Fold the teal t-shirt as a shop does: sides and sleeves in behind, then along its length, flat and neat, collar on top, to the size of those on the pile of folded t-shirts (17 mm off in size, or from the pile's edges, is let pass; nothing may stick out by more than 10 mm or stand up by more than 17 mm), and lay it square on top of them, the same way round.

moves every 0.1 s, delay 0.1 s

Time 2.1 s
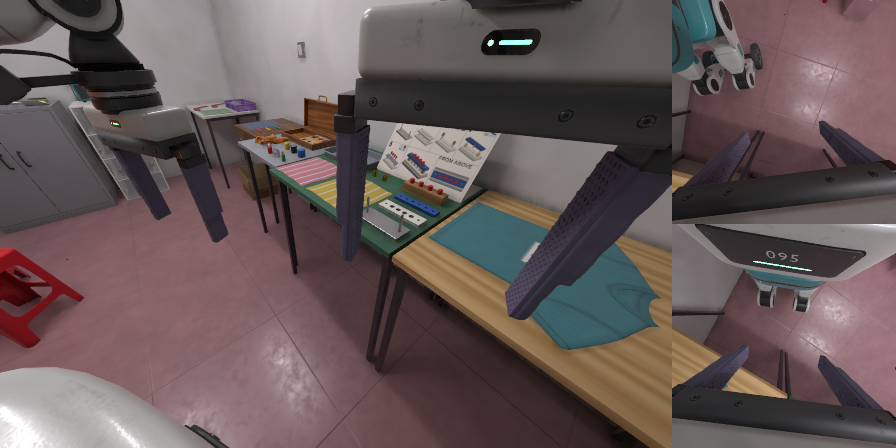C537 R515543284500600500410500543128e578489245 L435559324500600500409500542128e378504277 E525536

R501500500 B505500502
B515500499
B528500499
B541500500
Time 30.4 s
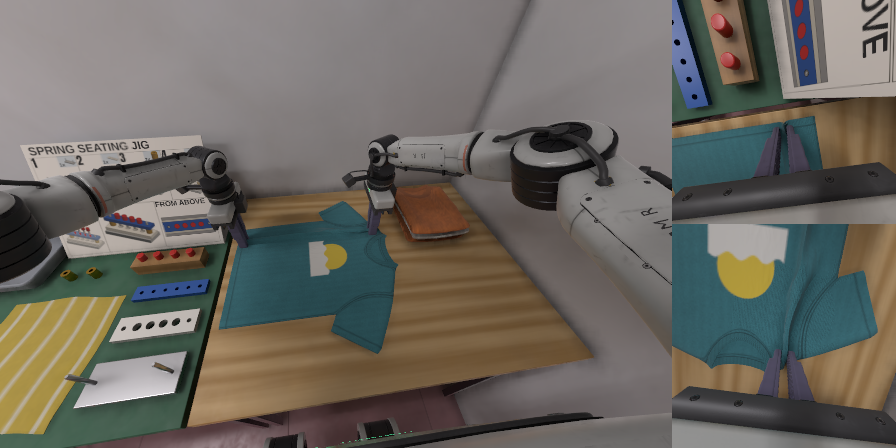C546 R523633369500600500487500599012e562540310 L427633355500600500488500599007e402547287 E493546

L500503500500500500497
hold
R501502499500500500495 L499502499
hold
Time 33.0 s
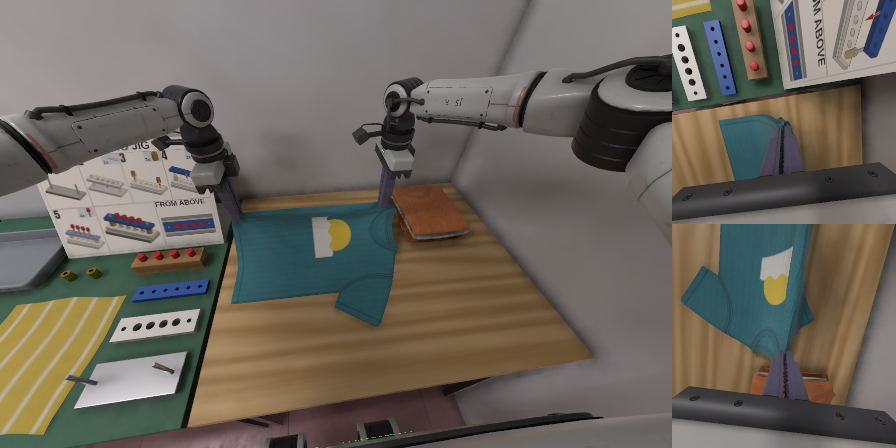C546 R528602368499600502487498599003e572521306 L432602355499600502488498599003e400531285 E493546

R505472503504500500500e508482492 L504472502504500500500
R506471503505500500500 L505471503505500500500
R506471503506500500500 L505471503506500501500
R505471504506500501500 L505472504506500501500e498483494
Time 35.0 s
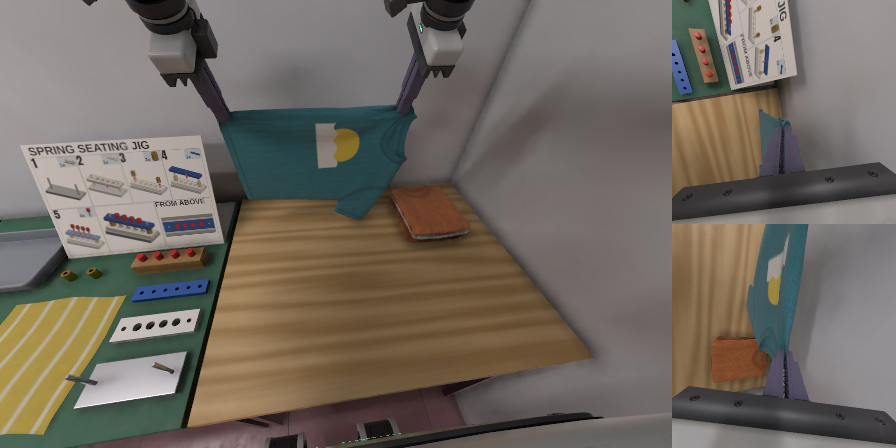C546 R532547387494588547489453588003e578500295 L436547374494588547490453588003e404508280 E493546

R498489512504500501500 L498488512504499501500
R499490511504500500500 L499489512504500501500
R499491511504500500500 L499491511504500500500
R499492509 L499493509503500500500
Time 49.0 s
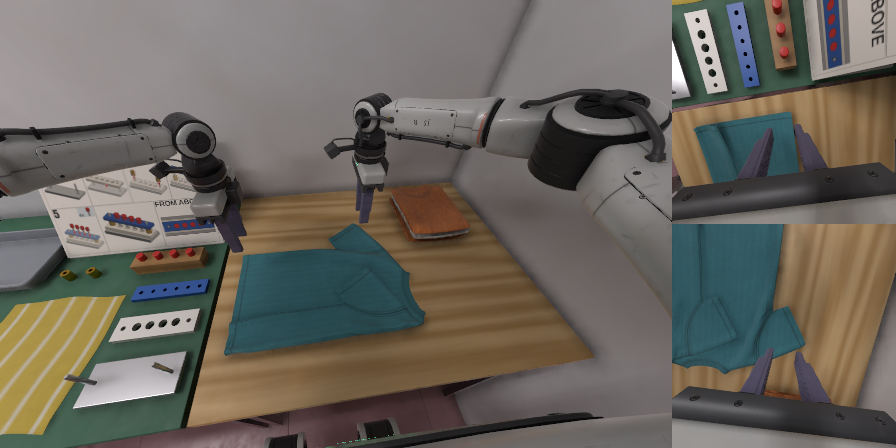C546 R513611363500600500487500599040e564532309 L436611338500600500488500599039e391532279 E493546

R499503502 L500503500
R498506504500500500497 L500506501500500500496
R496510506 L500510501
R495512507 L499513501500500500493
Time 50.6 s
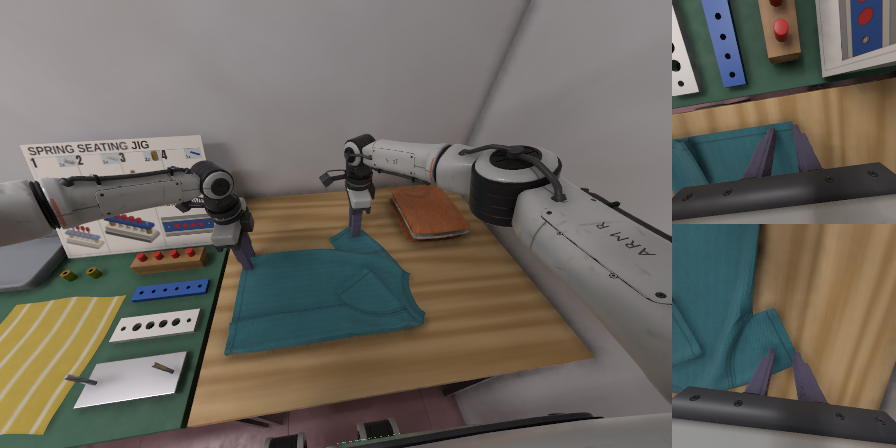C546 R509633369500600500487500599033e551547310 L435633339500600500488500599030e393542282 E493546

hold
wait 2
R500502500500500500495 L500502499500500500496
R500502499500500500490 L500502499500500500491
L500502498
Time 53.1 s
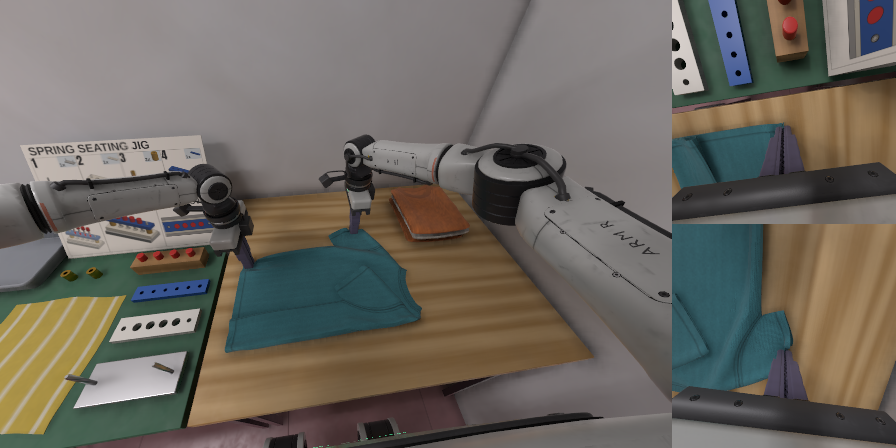C546 R509632368500600500487500599002e553545310 L436633336500600501488499599003e391542280 E493546

R500488497 L499497499501500500500
R500487495501500500500 L500495499502500500500e497493499
R501486494502500500500e513485501 L500495498502500500500
R501485493 L501494498502500500500
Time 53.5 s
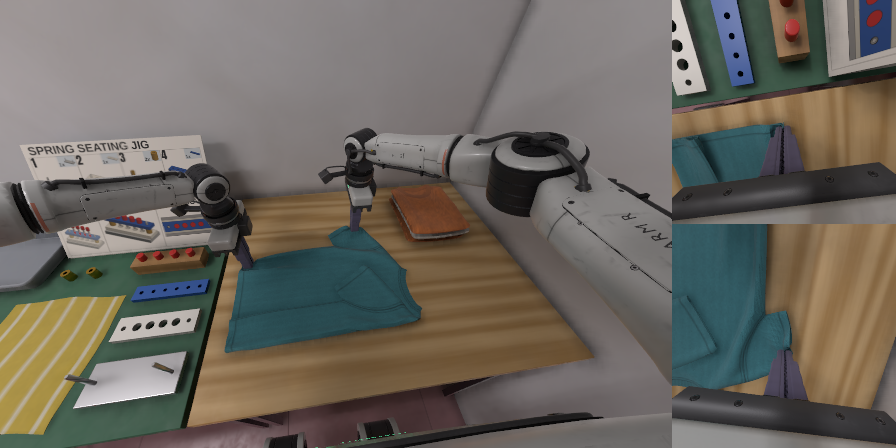C546 R509627366500600502487498599002e558540310 L436631336500600502488498599003e390539279 E493546

R501484491502501501500 L500494498503500501500
R502483489503501501500 L500494498504500501500
R503481487504500500500 L501494496504500500500
R502481483505500500500 L501494495505500501500
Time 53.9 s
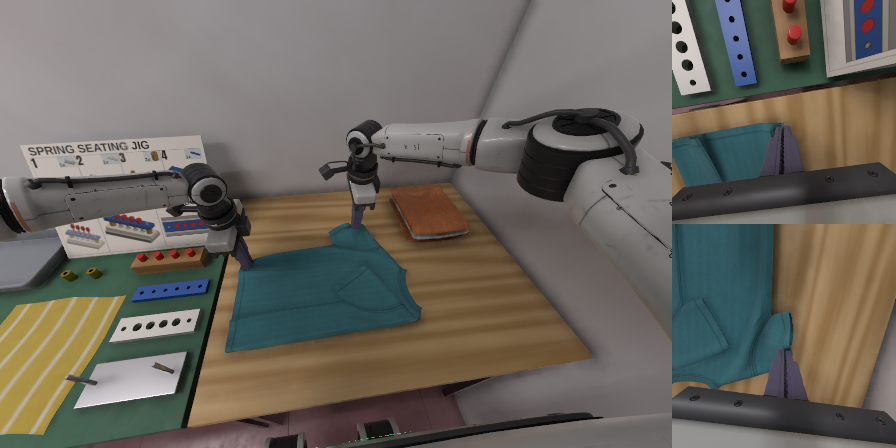C546 R510620362499600507488493599002e566533309 L436629335499600507488493599003e387538277 E493546

R502482480506500501500 L500493495506500501500
R503484478506500501500 L501494495507500501500
R504486477506500501500e521481491 L501495494508500501500
R503489476507500501500 L501495493508500501500
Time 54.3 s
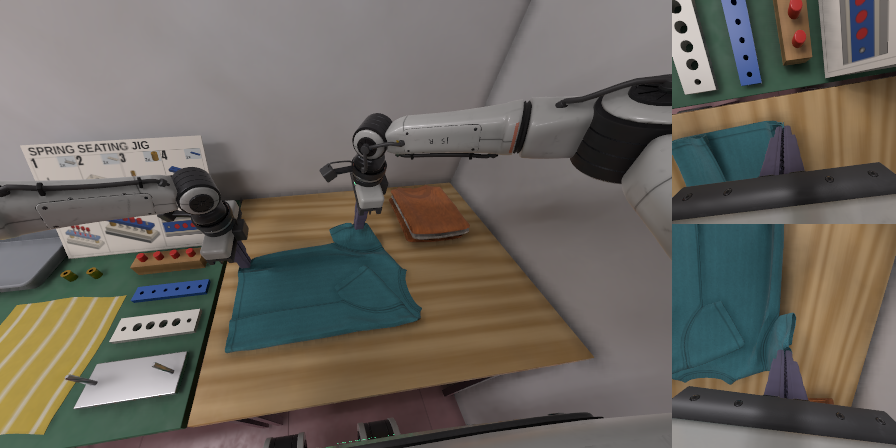C546 R511612353498599517488483598002e577525306 L436626332497599517488483598003e383536274 E493546

R503490475507500501500 L501495493509500501500
R503493475507500501500 L501497492510500501500
R504496475507500501500 L501499493510500501500
R504500475507500500500 L501500493510500501500
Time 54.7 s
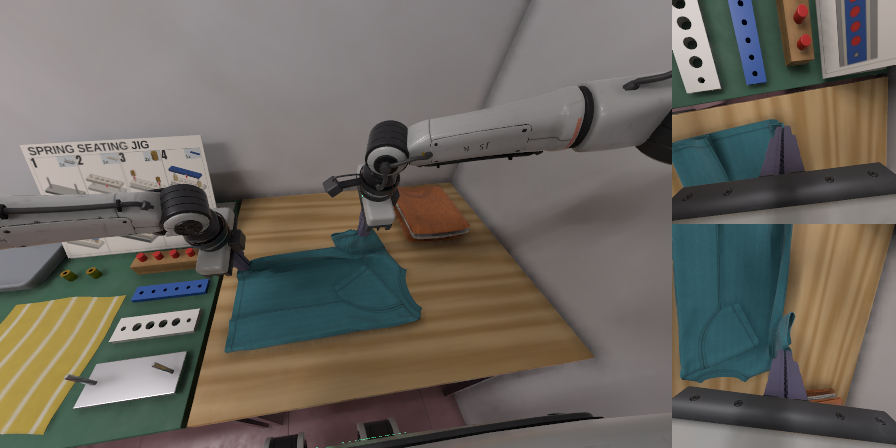C546 R512608342496596528488471595002e584519302 L437624329496595531488468594002e379535270 E493546

R504504476506500500500 L501501493510500501500
R504507477506500500500 L500502493510500501500
R504510478505500501500 L501503494509500501500
R503512479504500501500e501502500 L500503495508500502500
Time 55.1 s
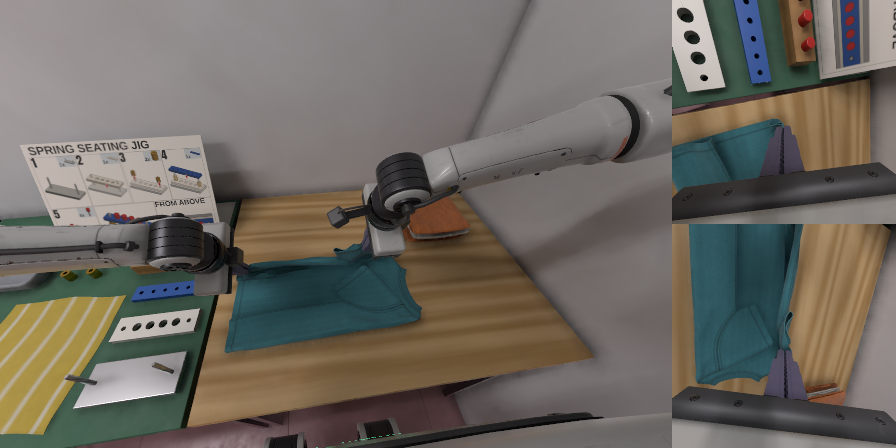C546 R514610332495592538488462592002e587520301 L437625326495589545489454588002e377538267 E493546

R503513480504500500500 L500503495508500502500e498505499
R502515481503500500500 L501503495508500501500
R503517482503500500500 L501504495507500500500
R503516485 L501504496506500500500
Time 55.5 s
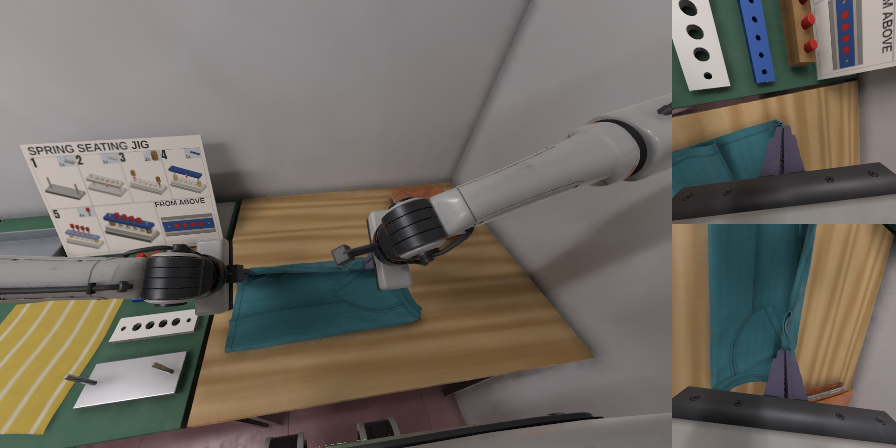C546 R515616323495590543489457589002e586523302 L438626324493583555490444582002e376541266 E493546

R502515487502500500500 L501503497505500501500
R501514488 L500503497503500501500
R501511491501500500500 L501502498503500500500
R501510492 L500502498503500500500
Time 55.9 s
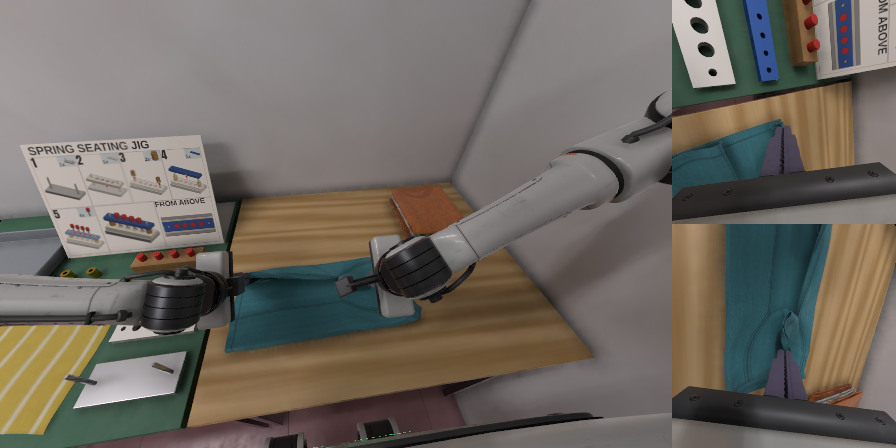C546 R516623317495589545489454588002e584527304 L438627323492579561491439579002e376544266 E493546

R502509493501500500500 L500502498
R502507495 L500502499502500500500
R501507496 L500502499
R500506496 L500502499
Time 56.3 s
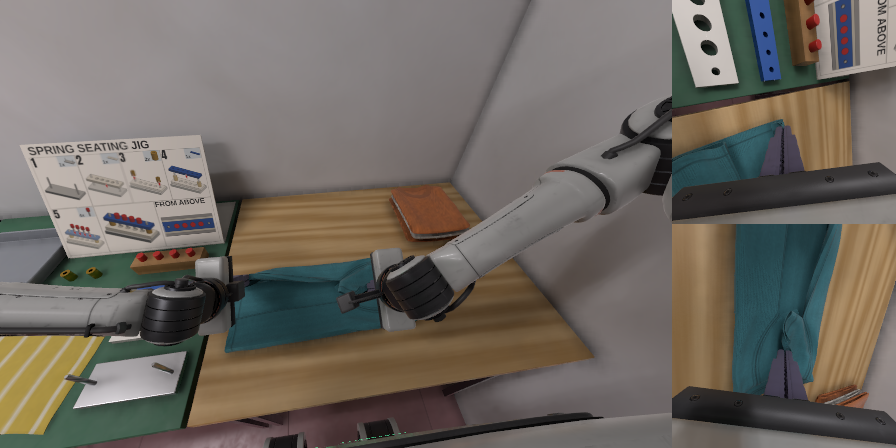C546 R517626315494588546489453588002e583531305 L438628322493577563491436576002e376546265 E493546

R500504497
hold
L500500500501500501500
R500501500
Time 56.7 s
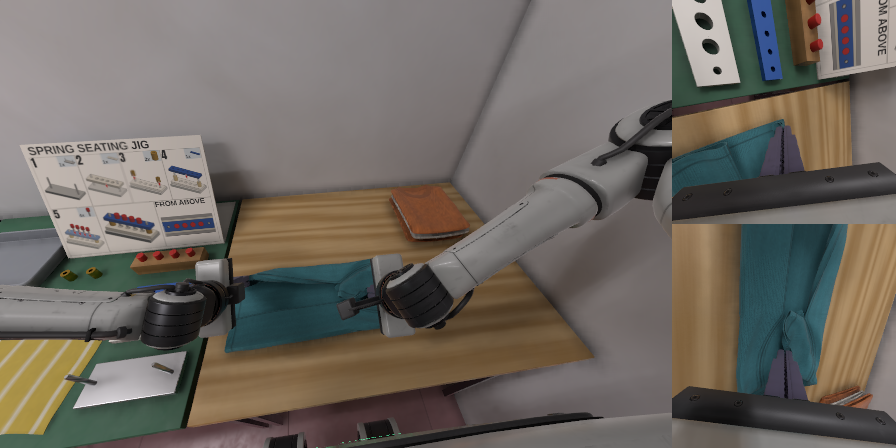C546 R517628314494588546489453588002e583532305 L438629322492577564491436576002e376546266 E493546

hold
hold
hold
R500497500501500500500 L500494501
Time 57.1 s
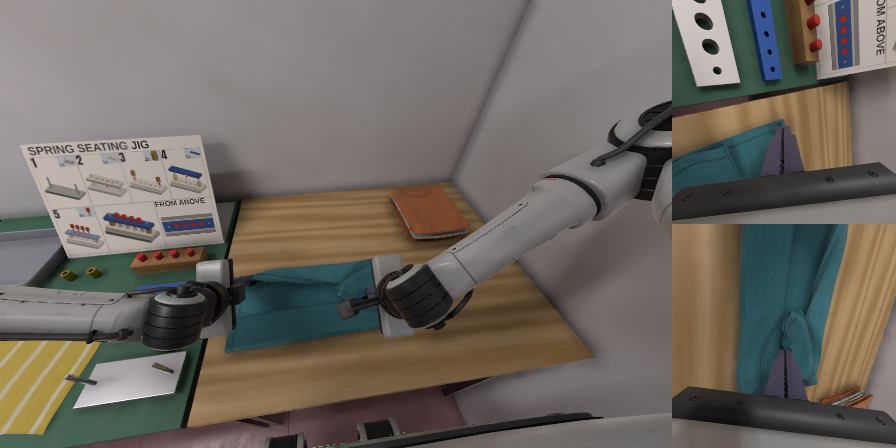C546 R517628314494589546489453588002e583532305 L438629322492576564491435576002e376546266 E493546

R500494500 L499489503501500500500
R500493500501500500500 L499487503502499500500
R500495500 L499488503
R500496501501500500500 L499491502502500500500
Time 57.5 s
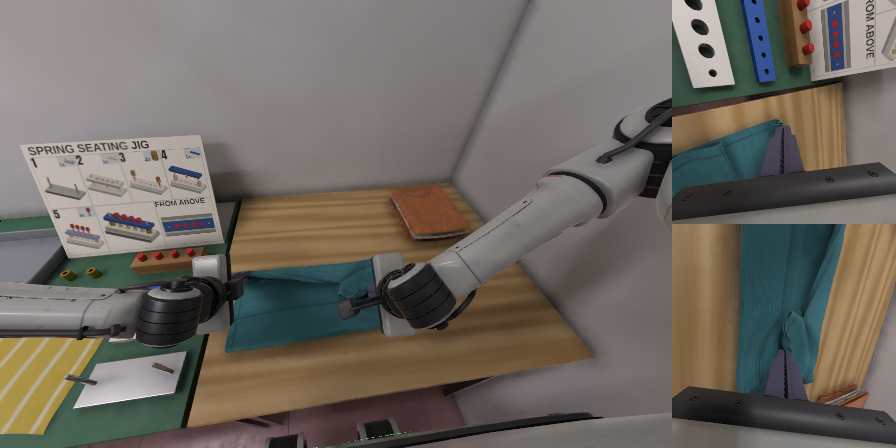C546 R517626314494588547489452587002e583531305 L438624323491575565490434575002e375544265 E493546

R500497500 L499495501502500500500
R500499499502500501500 L500498499502500500500
R500500498 L500500497502500500500
R501501497501500500500 L500501495503500501500
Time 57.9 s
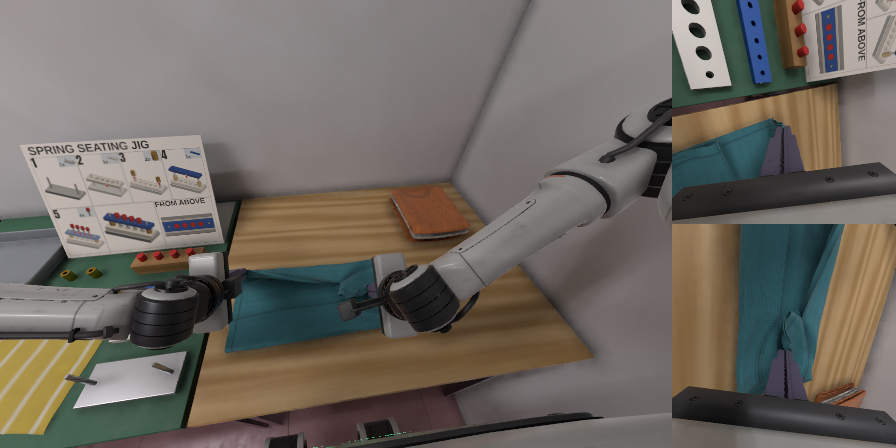C546 R517625313494587549489450586002e583531305 L438622322492573567491432573002e375544264 E493546

R501501497e496498501 L500502495
R500502497 L501503495502500500500e500501501
R500502498 L501505495
R501503498 L501507494501500500500
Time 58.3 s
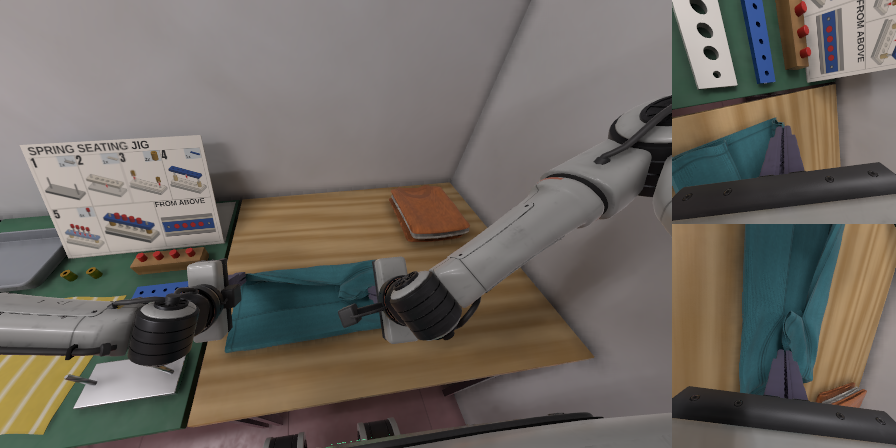C546 R517626312494587549489450586002e582531305 L438624320491571570491430571002e375546264 E493546

R501503497 L500508495
R500503497 L500507496
R500503498 L500506496
R500503499 L500505497
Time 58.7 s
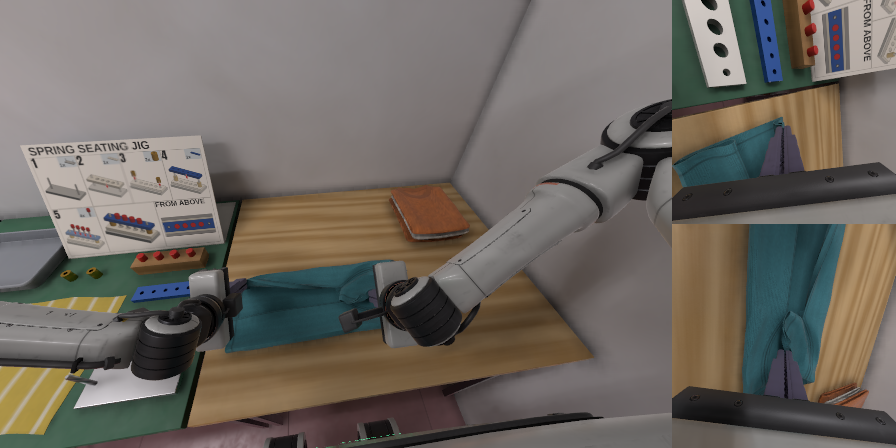C546 R517627311494587549489450586002e581532305 L438627318491571570491430570002e375549264 E493546

R500502499 L501505497
R500502498 L500504498
L500503498
L500502499
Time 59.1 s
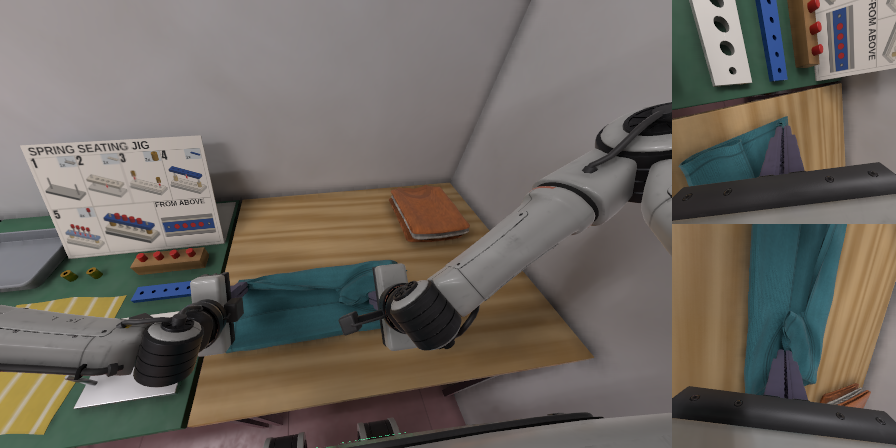C546 R517628310494587549489450586002e581533306 L438629317491571570491430570002e376550264 E493546

hold
hold
R500499502500500500513 L500498502501500500512
R500498504500500500528 L499496504501500500527
R499497505 L499495505
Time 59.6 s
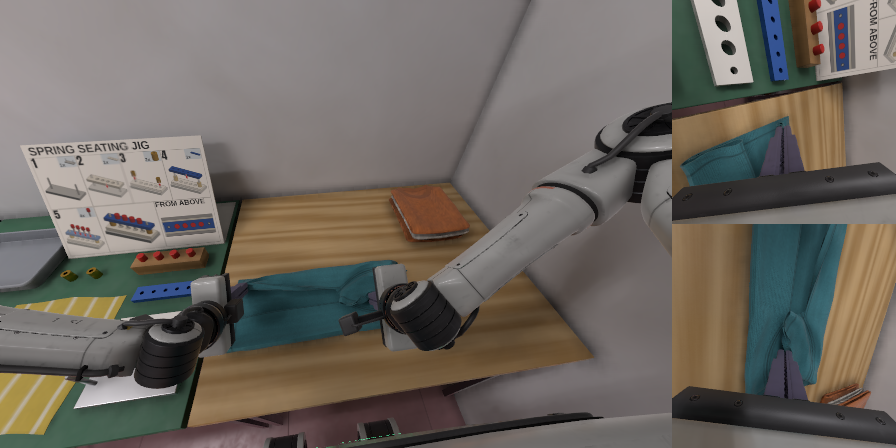C546 R517628311494587549489450586002e581533305 L438628318491571570491429570002e376550264 E493546

R499496505 L499496504
L500498502
L500499500
R500500499 L500500499
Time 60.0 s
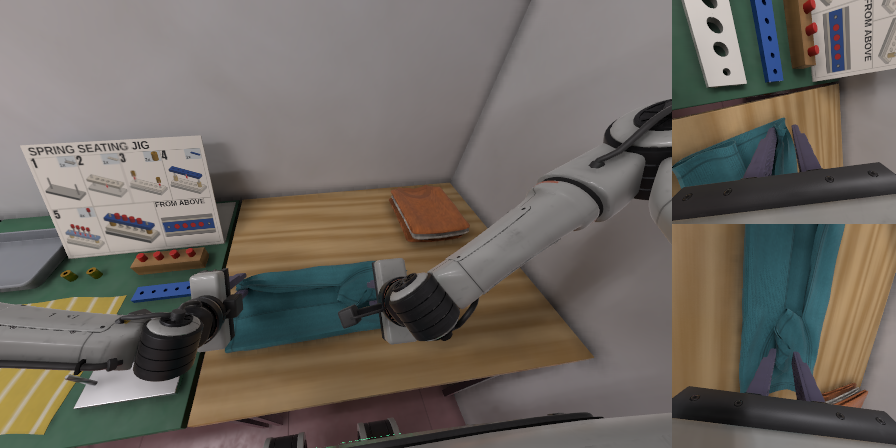C546 R517627313494587549489450586030e582532305 L438627319491570570491429570029e375549264 E493546

R500500498 L500500497499500500500
R501500495499500500500 L501500495498500500500
R501500493497500500500 L501499494497500500500
R501499493496500499500 L501499492496500500500
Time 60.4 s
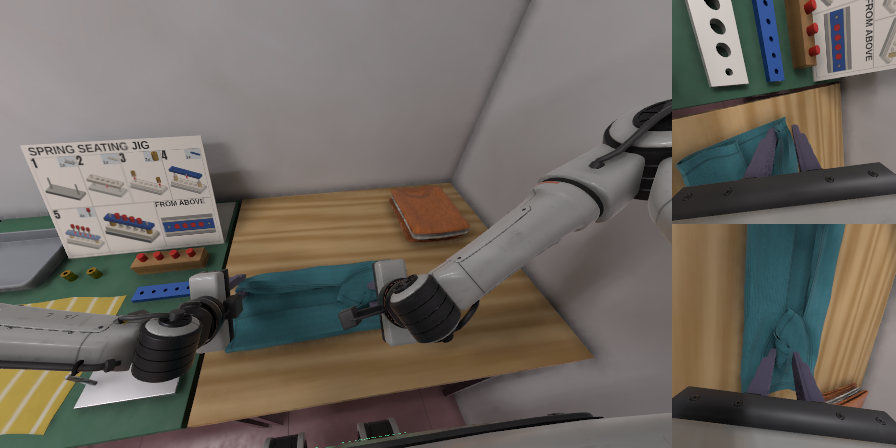C546 R517627311494587548489451587030e582532305 L438627317491572569491430571029e375548264 E493546

R501499492495500499500 L501499492495500499500
R501498492493500499500 L501498493493500499500
R501496493492500499500 L501496494492500499500
R501491495490500499500 L501491494490500499500
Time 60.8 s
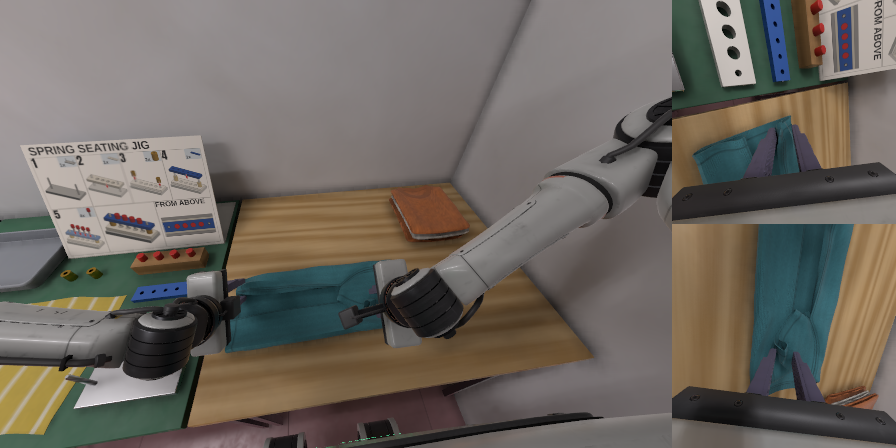C546 R518626308495591540489460591030e584529304 L439626314492578562490437577029e374545263 E493546

R501487495488500499500 L500486495489500499500e498478500
R500483497489500499500 L500483497489500499500
R500482499491500499500 L500483498489500499500
R499482502492500499500e504485494 L500484497489500498500
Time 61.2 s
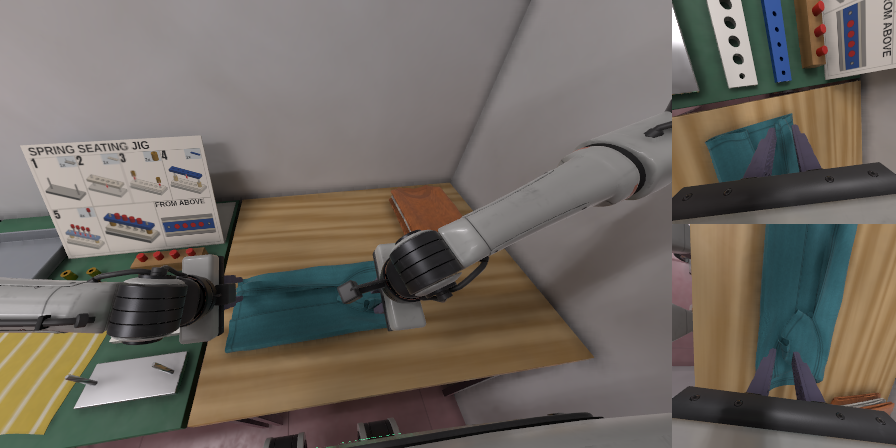C546 R518620306497597525488475596030e588522301 L439620312493587549489450586029e374536263 E493546

R498483505493500499500 L499485498489500498500
R498484508494500499500 L498485498489500499500
R498485510494500499500 L498486498490500499500
R497485512495500499500 L497487498491500499500
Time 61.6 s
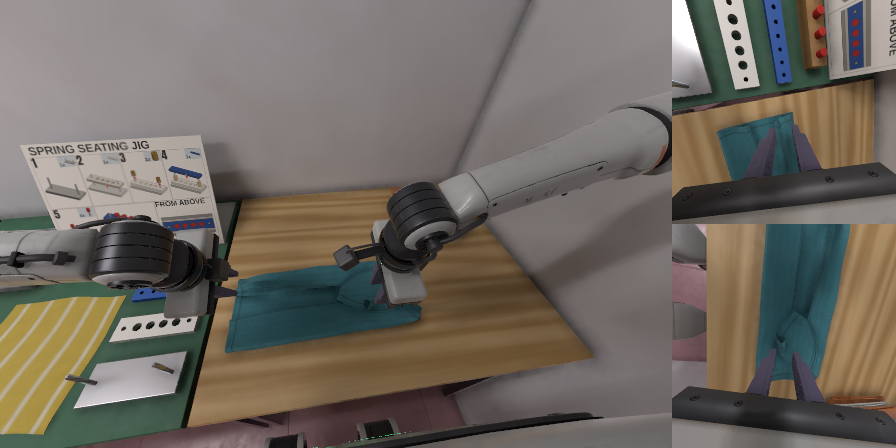C546 R517612308498599515488485598030e589518299 L438613311496594534488465593029e373530261 E493546

R496485514496500500500 L495488498492500499500
R496487516497500500500 L496488498492500499500
R497488517497500500503 L496489499493500500503
R496489517 L496491499494500500500
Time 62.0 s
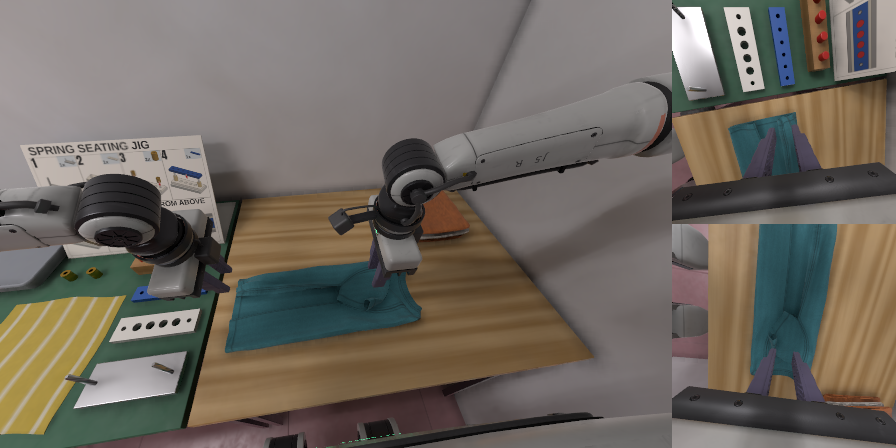C546 R516606315498600509487491599030e588517299 L437607311497597522488477597029e373527261 E493546

R496490516499500499500 L497493499494500499500
R497492514 L497494500496500499500
R498494512 L497495500497500500500
R499497507 L498497500
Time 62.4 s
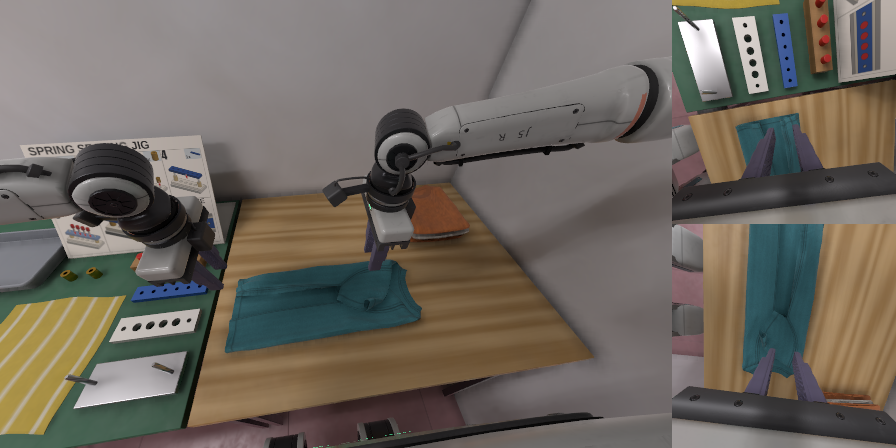C546 R514602321499600507487493599033e586516300 L435604310498599515488485598032e373526260 E493546

R499499502
hold
hold
hold
hold
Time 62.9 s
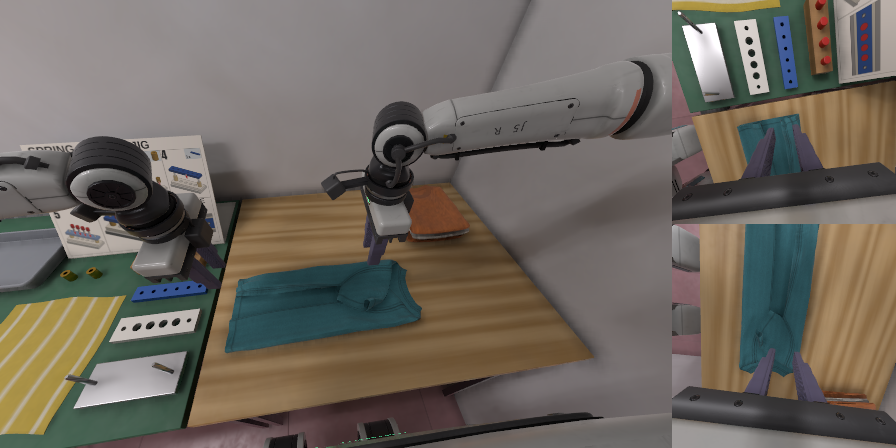C546 R514601322499600507487493599033e585516300 L435604310498599514488486598032e373526261 E493546

R500505500500500500497
R500510499500500500493
R501515498499500500500e499504502
R501518498499500500496e498504502
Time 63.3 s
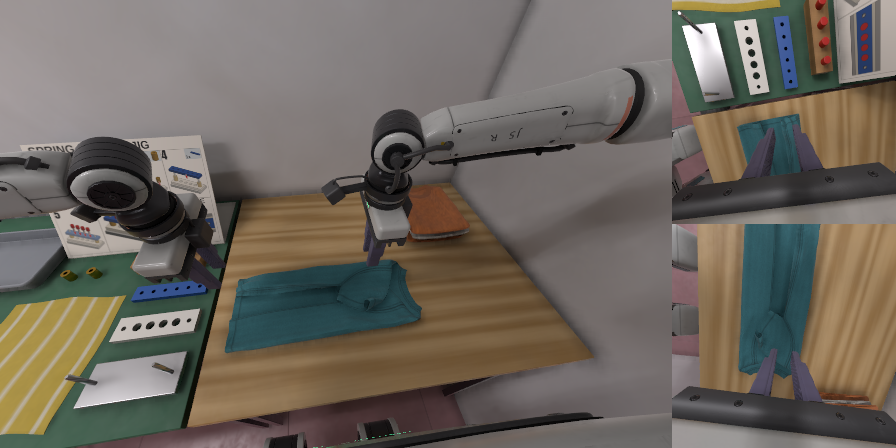C546 R514605322499600506487494599026e585518301 L435604310498599514488486598032e373526261 E493546

R501521497 Le500496499
R502523496499500500495
R502524495
R502525495500500500495
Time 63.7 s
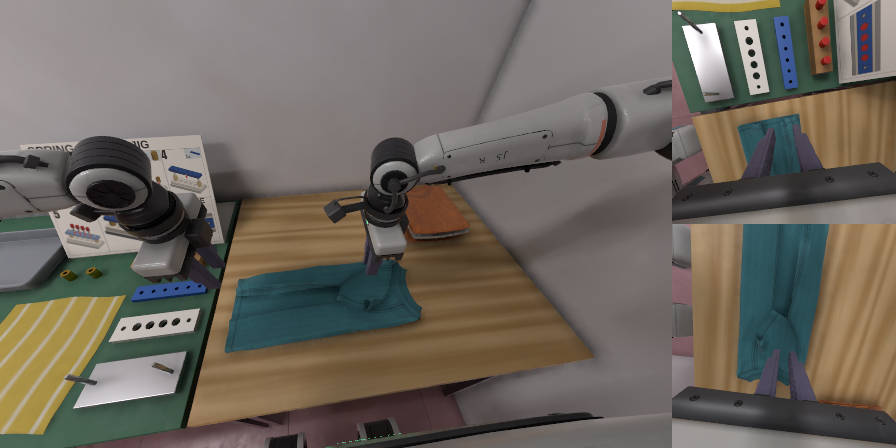C546 R515615320499600505487495599017e584522302 L435604310498599514488486598032e374525260 E493546

R501524494
R501523493
R502521493
R502518494500500500496
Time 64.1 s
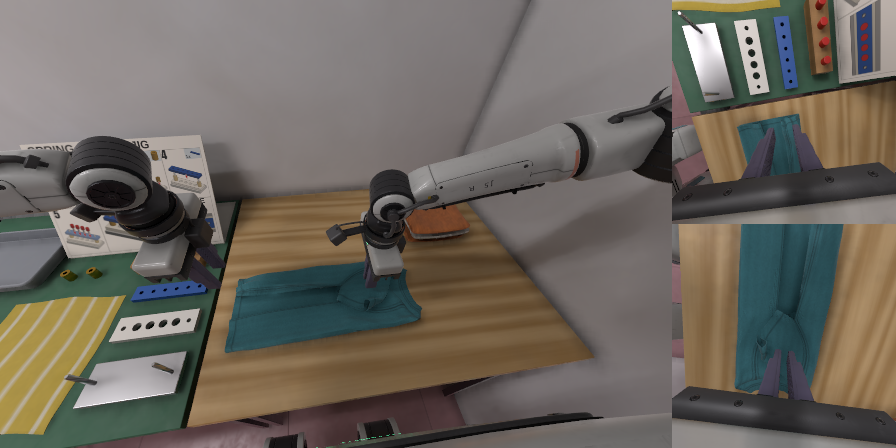C546 R515625318500600505487495599012e584527304 L435604310498599514488486598032e374525260 E493546

R501514495
R501511495
R501506494
R501502493
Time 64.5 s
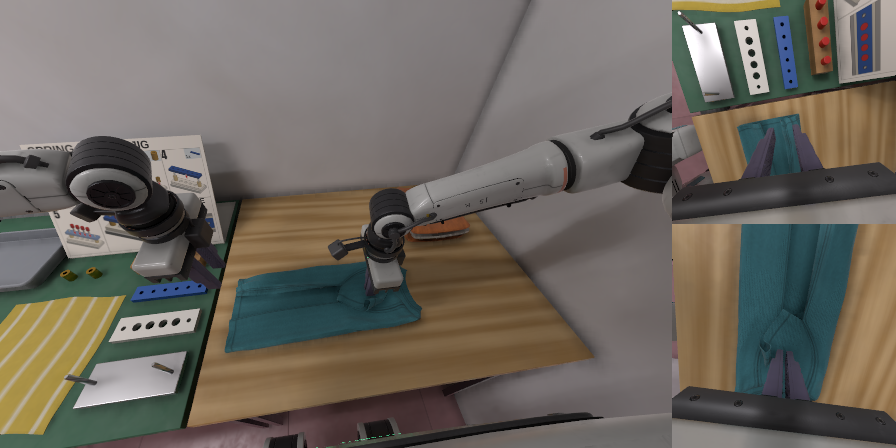C546 R516630315500600505487495599005e583529304 L435604310498599514488486598032e374525260 E493546

R501500493
R501500493
R501500491
R501501490
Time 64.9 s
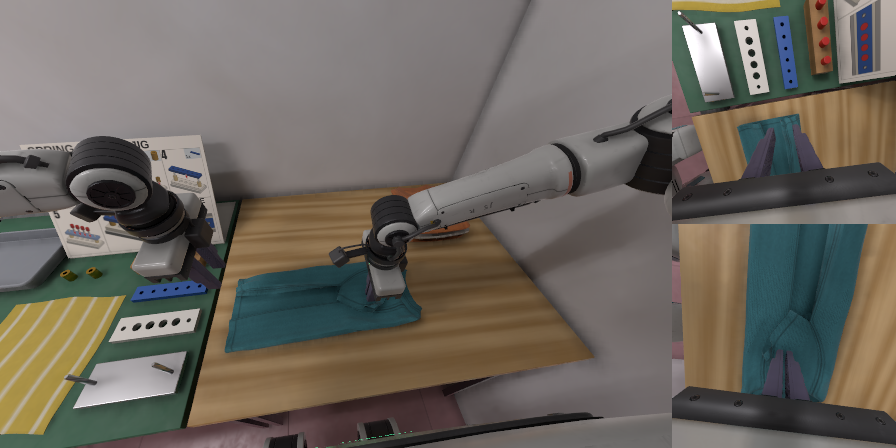C546 R516630312499600505487495599005e584529304 L435604310498599514488486598032e374525260 E493546

R501501491
R501501490
R501500490e499497500
R502500490e499497500
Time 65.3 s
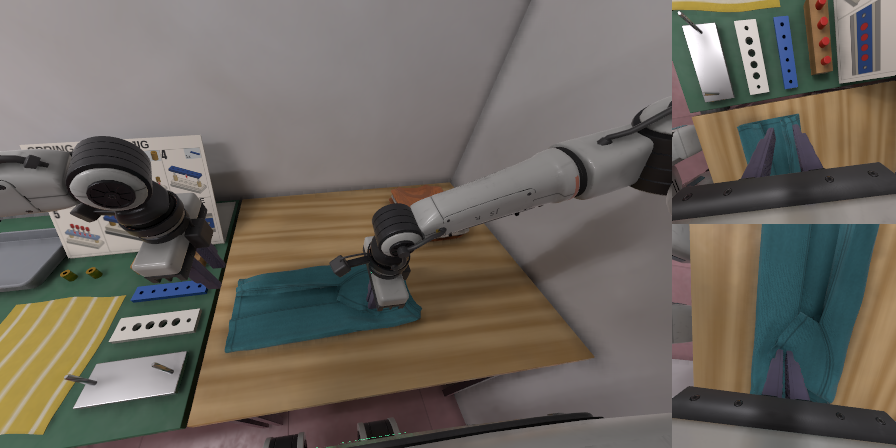C546 R517630307499600505487495599005e584529304 L435604310498599514488486598032e374525260 E493546

R501501491e500498500
R501502491
R501502493
R501502494 L500499500
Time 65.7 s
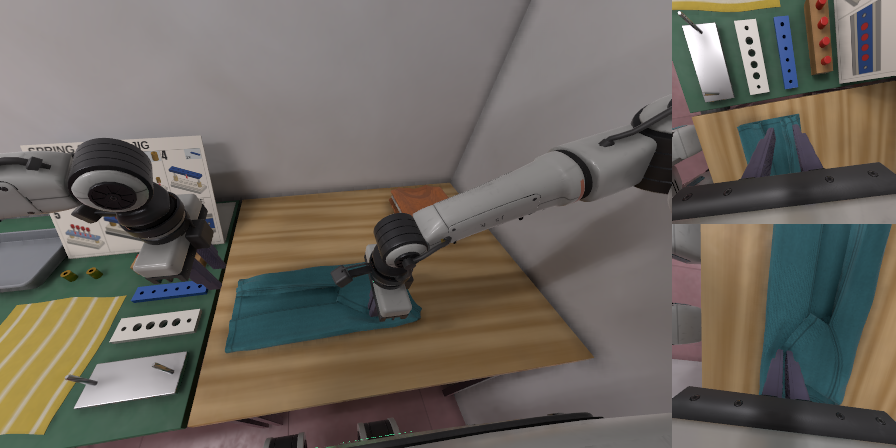C546 R517631304499600505487495599005e584529304 L435604310498599514488486598032e374525261 E493546

R501504496
R500505499
R500504500
hold
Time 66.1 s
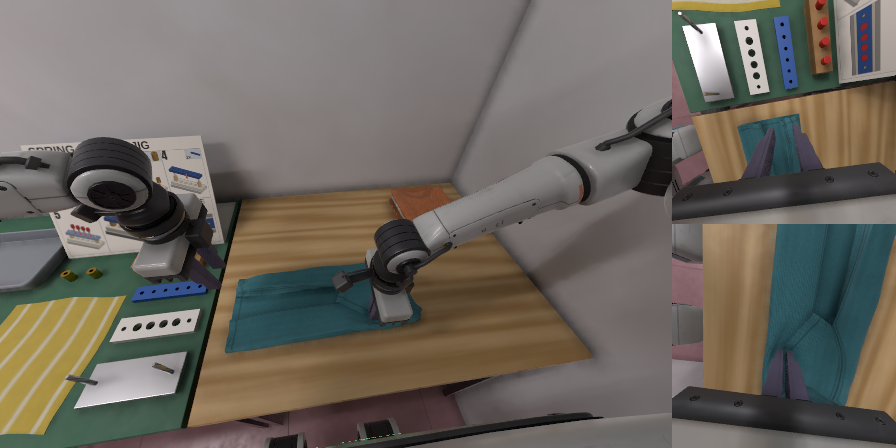C546 R517632303499600505487494599005e584530304 L435604310498599514488486598032e374525261 E493546

hold
R500495500499501500504
R500487500499502500505
R500481501499503500500
R499477502499505500509
